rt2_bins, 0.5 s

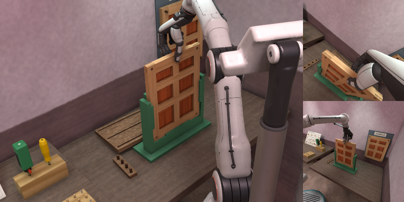R 528 -429 438, -13 5 -99, 98 -14 -13, 17, tips 24 47 178, 31 87 175, 6 83 172, -14 57 94, -31 55 85. Base. Camera -205 745 1133, 49 -67 -55, -83 -56 -5

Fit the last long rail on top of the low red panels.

0 128 128 122 128 128 128 251 128 128 128 128 128 128 128 128 128 128 128 128 128 128 128 128 128 128
